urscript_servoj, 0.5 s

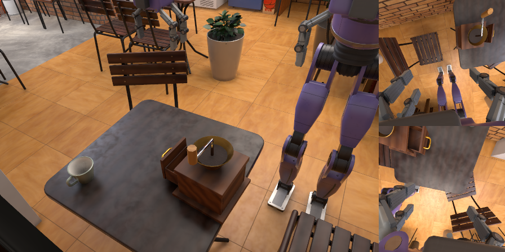R joints 1 105 5 98 103 -77 10, 426 -525 1063, 0 0 -100, 0 -100 0, 128. L joints 115 44 -82 89 -76 87 -110, 556 -28 1147, 0 0 -100, 0 -100 0, 128. Torso joints 507. Camera 1042 -33 1401, -63 -41 -66, -51 86 -5
servoj([0.0138, 1.8319, 0.0883, 1.7104, 1.7962, -1.3445, 0.1668]) # right
rq_move(0) # right
servoj([2.0085, 0.7678, -1.4229, 1.5611, -1.3261, 1.5199, -1.9279]) # left
rq_move(0) # left
set_torso([0.507])

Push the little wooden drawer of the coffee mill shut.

servoj([0.2969, 1.7309, -0.1491, 1.6820, 1.7201, -1.3970, 0.1740]) # right
rq_move(80) # right
servoj([1.9511, 0.7925, -1.4161, 1.6154, -1.3639, 1.4137, -1.8801]) # left
rq_move(80) # left
